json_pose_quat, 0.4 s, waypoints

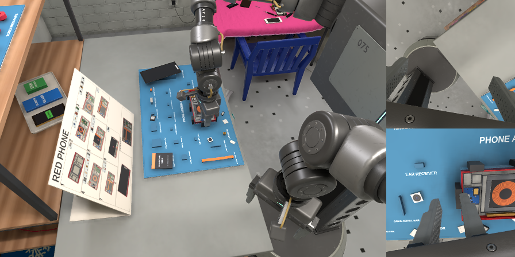R 434 -239 64, 0 0 -100, 10 -100 0, 26. L 402 190 246, 0 0 -100, 59 -81 0, 110. Base. Camera 623 349 836, -14 -58 -80, -97 23 0
{"right": {"position": [0.434, -0.239, 0.064], "rotation": [0.002, 0.999, 0.048, 0.001], "gripper": 0.026}, "left": {"position": [0.402, 0.190, 0.246], "rotation": [0.001, -0.951, -0.308, -0.002], "gripper": 0.110}, "base": [0.000, 0.000, 0.000]}

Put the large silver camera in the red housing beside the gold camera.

{"right": {"position": [0.430, -0.184, 0.039], "rotation": [0.000, 0.997, 0.079, -0.002]}, "left": {"position": [0.401, 0.189, 0.245], "rotation": [-0.001, -0.953, -0.302, 0.001]}}
